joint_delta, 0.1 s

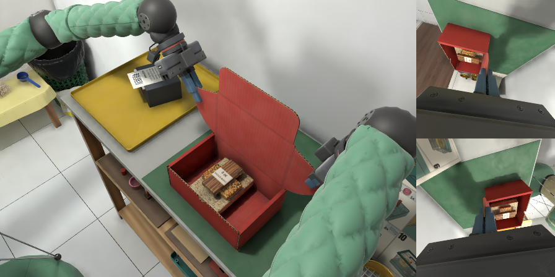R joints -36 119 40 83 133 -89 -80, 767 -569 183, -2 34 -94, -100 -4 0, 2. L joints 91 15 -68 92 98 -72 -10, 753 -233 183, 3 -65 -76, 100 4 0, 2. Torso joints 453. Base. Camera 374 -704 750, 42 48 -77, 75 -66 -1

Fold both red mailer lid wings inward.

R508493497509495510518498 L503504495512485507528498 B500500500
